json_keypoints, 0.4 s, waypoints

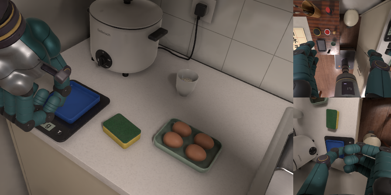R 770 -298 144, -2 -38 -93, 0 93 -38, 0, tips 0 0 232, 37 18 174, 0 18 173, -37 18 174. L 766 72 251, 0 0 -100, 0 -100 0, 202, tips 0 120 232, 37 -117 234, 0 -117 234, -37 -117 234. Camera 335 47 639, 36 -66 -66, -82 -56 10
{"right": {"points": [772.7, -252.6, 255.1, 770.2, -307.2, 147.8, 770.3, -288.6, 140.2], "thumb": [0.0, -0.3, 231.7], "index": [36.8, 17.9, 173.6], "middle": [0.0, 18.1, 173.3], "ring": [-36.8, 17.9, 173.6]}, "left": {"points": [765.6, 72.2, 371.1, 765.6, -38.5, 251.0, 765.5, 183.2, 251.2], "thumb": [0.0, 119.6, 231.8], "index": [36.8, -116.9, 234.5], "middle": [0.0, -116.9, 234.5], "ring": [-36.8, -116.9, 234.5]}}

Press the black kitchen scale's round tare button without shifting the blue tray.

{"right": {"points": [772.6, -251.0, 250.0, 772.7, -306.5, 143.1, 772.8, -288.0, 135.4], "thumb": [0.0, -1.0, 231.9], "index": [36.9, 18.0, 173.5], "middle": [0.0, 18.4, 173.6], "ring": [-36.9, 18.0, 173.5]}, "left": {"points": [765.0, 72.3, 371.5, 764.9, -38.5, 251.4, 764.9, 183.2, 251.6]}}
